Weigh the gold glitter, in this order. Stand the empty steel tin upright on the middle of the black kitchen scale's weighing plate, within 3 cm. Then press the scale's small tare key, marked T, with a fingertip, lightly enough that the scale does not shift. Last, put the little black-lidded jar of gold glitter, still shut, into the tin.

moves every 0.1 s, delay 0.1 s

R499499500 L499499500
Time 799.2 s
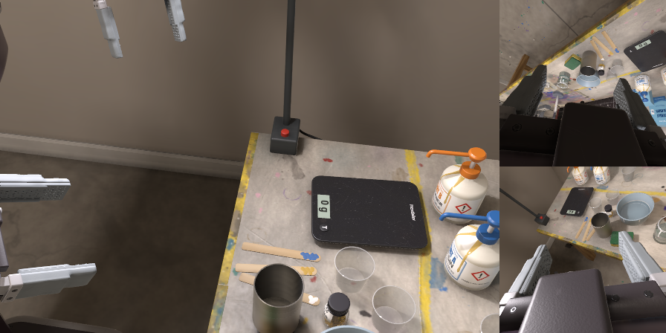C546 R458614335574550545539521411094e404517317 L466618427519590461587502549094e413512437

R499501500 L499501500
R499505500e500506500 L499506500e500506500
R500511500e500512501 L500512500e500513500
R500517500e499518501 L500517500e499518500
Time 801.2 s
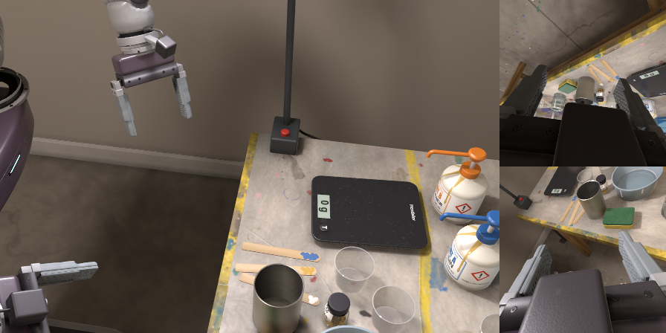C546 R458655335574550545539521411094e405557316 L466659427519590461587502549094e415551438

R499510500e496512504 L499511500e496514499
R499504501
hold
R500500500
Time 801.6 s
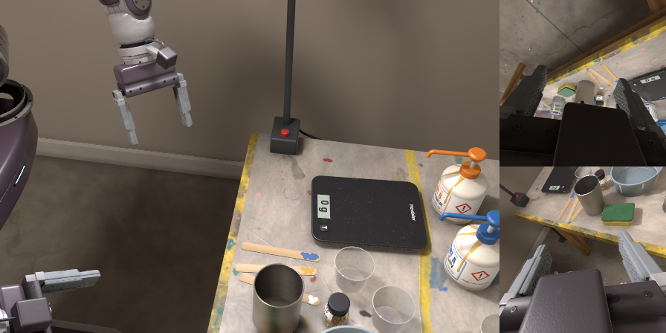C546 R458658335574550545539521411094e403562317 L465663427519590461587502549094e413557437

hold
hold
hold
L501502501502503499500
L504509504508510497500
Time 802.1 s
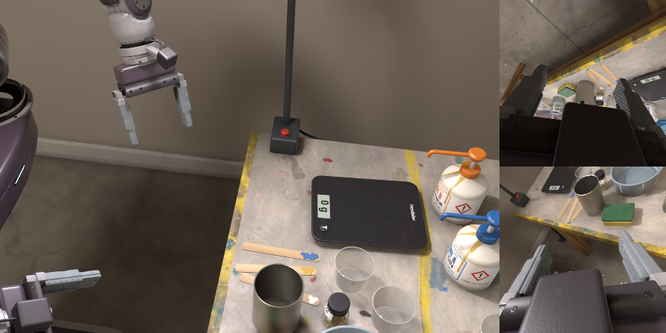C546 R458659335574550545539521411094e404562317 L465663427519590461587502549094e413557437

L511518506516521493500
L520525506524534488500
Re499500500 L531527503531545483500e529511488
L544525494535556478500e533514481
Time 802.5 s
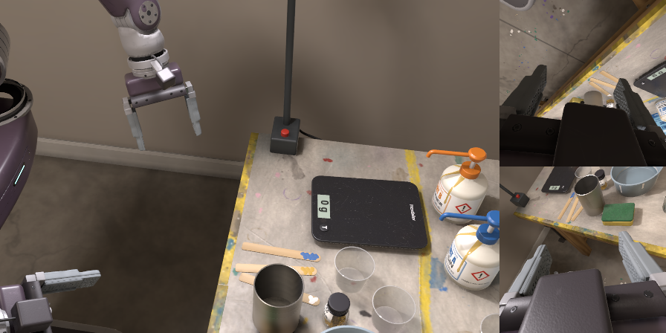C546 R458659335574550545539521411094e404562317 L472672429520596479598482511094e423561435

L555520477536564474500
L561513455536569470500
L557505430533570466500
R499500500 L544499410528567465500
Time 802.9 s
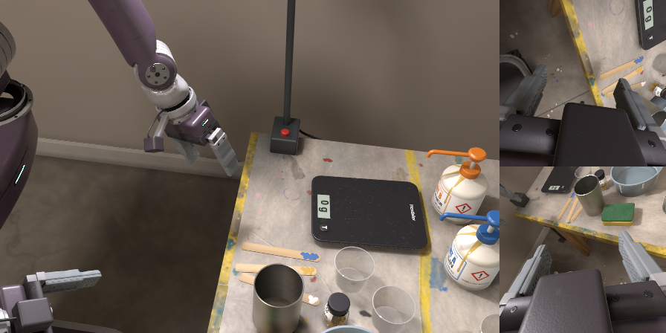C546 R458659335575550545539521411094e403562317 L492679419543590497563468429094e434566426

L526494402521561466500
Re500501499 L508492407515552470500e507521464
L496493423509540476500e504517472
L492495446504527483500e502513481
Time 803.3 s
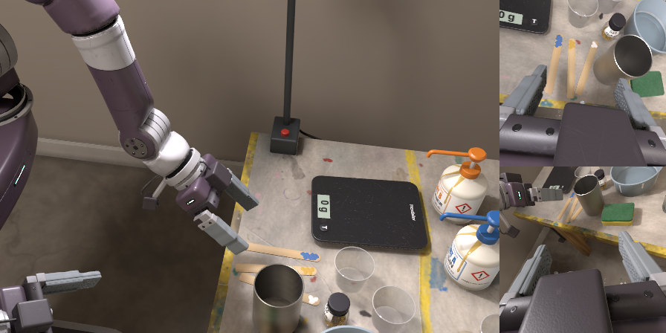C546 R458659335575550545539521411094e403562317 L504679381569567474473490404094e439576409

L494497473501514491500e501507492
Le501502498
hold
hold
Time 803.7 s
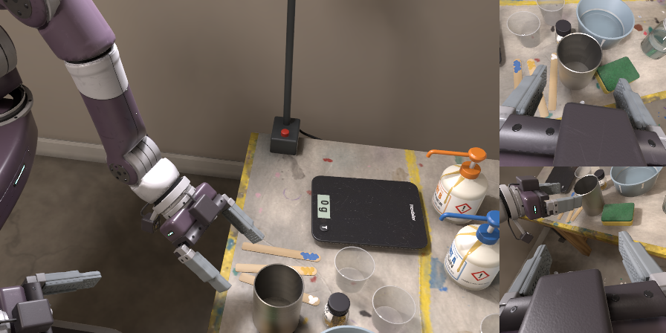C546 R458659335574550545539521411094e403562317 L502677367571558459449500414094e439580404

hold
L499499500
L500500500
L506505498
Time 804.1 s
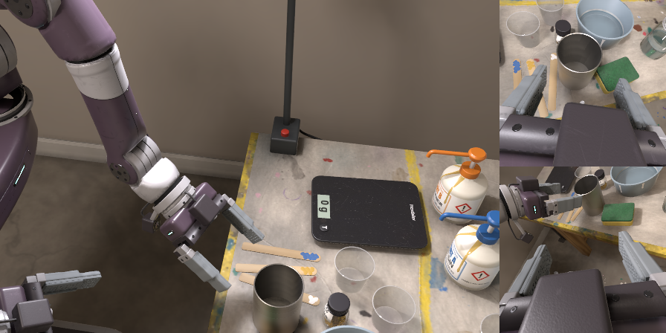C546 R458659335574550545539521411094e403563317 L502677367570558459449500414094e439580404

L513512496
L522518492
L527522489500499500500
L527522488
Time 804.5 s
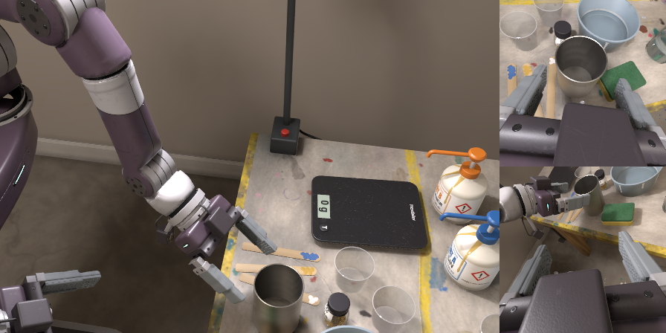C546 R458659335574550545539521411094e403562317 L509683364570558459449500414094e443585402

L523519488
L517513490
L512509493
L506504497
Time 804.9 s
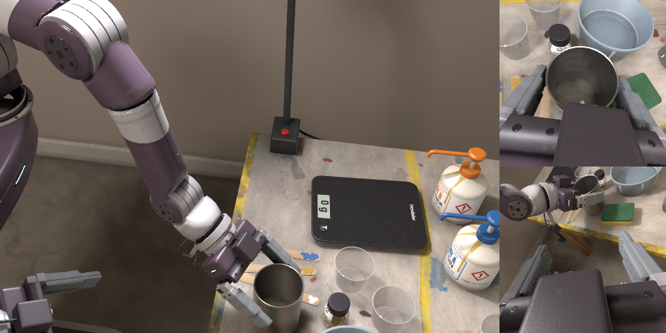C546 R458659335574550545539521411094e403562317 L518691359571558459450500413094e450595398

L502501499
hold
L499499501500500499460
L499499501500500499460
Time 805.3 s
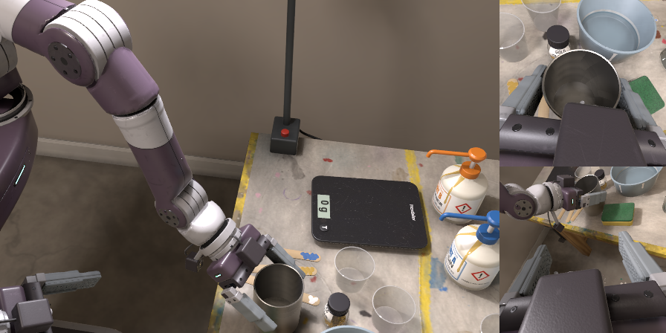C546 R458659335574550545539521411094e403562317 L520692358571558459450500413094e451598398

L499499501499500500460
L499499500500500500490
L500499501500500500490
L499499501500500500490
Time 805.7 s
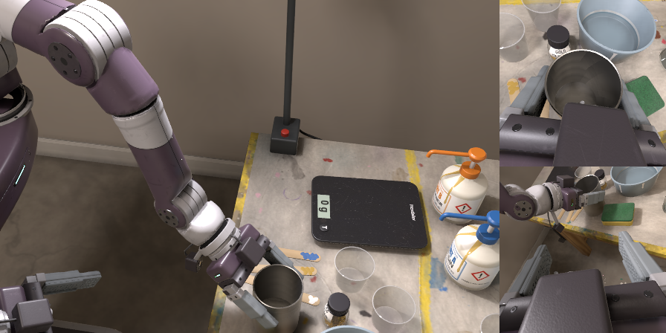C546 R458659335574550545539521411094e403562317 L520692358571557459450500413083e451598398

L499499501
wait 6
L499498501
hold
L499498501
hold
